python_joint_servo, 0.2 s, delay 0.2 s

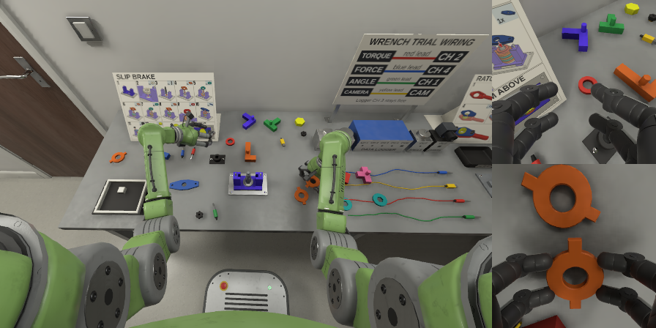R joints 8 11 11 88 55 -141 6, 504 -259 21, 0 0 -100, 76 65 0, 40, tips 18 -27 131, 18 29 130, -18 29 130, -18 -28 130. L joints 15 14 12 82 69 -91 64, 666 187 119, 60 -51 -62, -64 -76 0, 33, tips 18 25 147, 18 -25 146, -18 -25 146, -18 25 146. Torso joints 726. Base. Head 2 57. Camera 104 2 760, 54 2 -84, 4 -100 0
right.servo_j([0.145, 0.184, 0.190, 1.542, 0.956, -2.460, 0.100])
right.gripper.move(0.040)
right.move_thumb(0.018, -0.027, 0.131)
right.move_index(0.018, 0.029, 0.130)
right.move_middle(-0.018, 0.029, 0.130)
right.move_ring(-0.018, -0.028, 0.130)
left.servo_j([0.264, 0.249, 0.204, 1.437, 1.200, -1.591, 1.111])
left.gripper.move(0.033)
left.move_thumb(0.018, 0.025, 0.147)
left.move_index(0.018, -0.025, 0.146)
left.move_middle(-0.018, -0.025, 0.146)
left.move_ring(-0.018, 0.025, 0.146)
torso.move(0.726)
base.move(0.000, 0.000, 0.000)
head.move(0.035, 0.991)

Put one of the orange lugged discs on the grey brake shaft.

right.servo_j([-0.011, 0.178, 0.386, 1.438, 1.119, -2.668, 0.614])
right.gripper.move(0.025)
right.move_thumb(0.018, -0.022, 0.130)
right.move_index(0.018, 0.024, 0.129)
right.move_middle(-0.018, 0.024, 0.129)
right.move_ring(-0.018, -0.024, 0.129)
left.servo_j([0.264, 0.251, 0.202, 1.434, 1.200, -1.590, 1.110])
left.move_index(0.018, -0.025, 0.147)
left.move_ring(-0.018, 0.026, 0.146)
